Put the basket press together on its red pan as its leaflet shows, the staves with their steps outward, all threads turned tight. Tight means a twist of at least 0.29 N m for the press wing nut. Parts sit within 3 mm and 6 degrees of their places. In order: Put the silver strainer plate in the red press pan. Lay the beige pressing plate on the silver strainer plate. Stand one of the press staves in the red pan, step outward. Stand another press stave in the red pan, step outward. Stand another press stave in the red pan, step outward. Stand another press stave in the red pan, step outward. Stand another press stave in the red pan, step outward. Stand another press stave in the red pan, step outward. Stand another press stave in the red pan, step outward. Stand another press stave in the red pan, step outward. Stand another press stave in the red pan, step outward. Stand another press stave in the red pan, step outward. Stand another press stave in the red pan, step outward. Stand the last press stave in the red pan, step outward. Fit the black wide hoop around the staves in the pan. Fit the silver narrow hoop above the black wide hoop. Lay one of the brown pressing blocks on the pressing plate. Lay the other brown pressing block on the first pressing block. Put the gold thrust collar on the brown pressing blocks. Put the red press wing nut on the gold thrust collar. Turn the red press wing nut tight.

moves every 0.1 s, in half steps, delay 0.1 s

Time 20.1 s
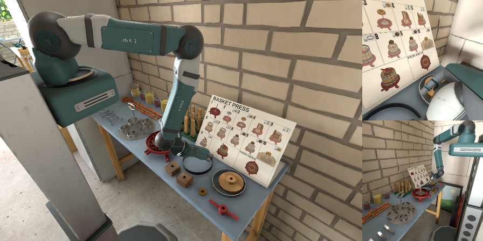C533 R519654406523584549590500457035t515512624i515581626m507543574e502526394

R609500415500526500500
R599514422500522500500
R580530435498516499500
R545542459498510499500
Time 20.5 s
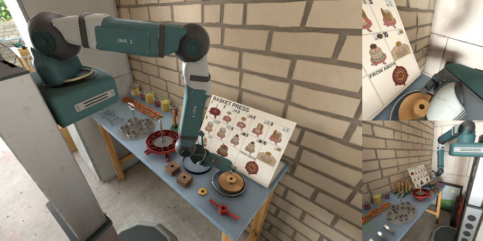C533 R539657391530584545583501444035t515512624i515581626m507543574e503527382

R517540481
R501526494
hold
R499502497
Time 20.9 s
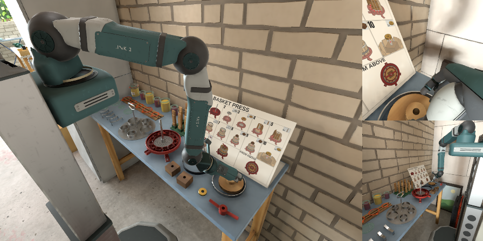C533 R541662389531584545582500443035t515512624i515581626m507543574e502532380

hold
R500504500
R500516500
R501528503t500506500i500495500
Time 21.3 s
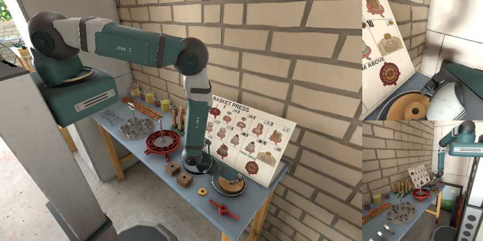C533 R542664389531584545582500443035t515512624i515581626m507543574e502533380

R499534502500500500500
R500530500i500495500
R498518499t500504500i500494500
Rt500504500i500494500
